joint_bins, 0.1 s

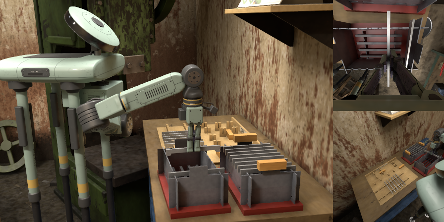R joints 88 109 -67 98 -66 109 -3, 599 -264 194, 0 1 -100, 36 -93 -1, 5. Torso joints 612. Base. Camera 775 -1408 630, -22 94 -26, 98 22 -3

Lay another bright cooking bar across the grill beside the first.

130 128 121 126 126 123 122 0 129 128 128 128
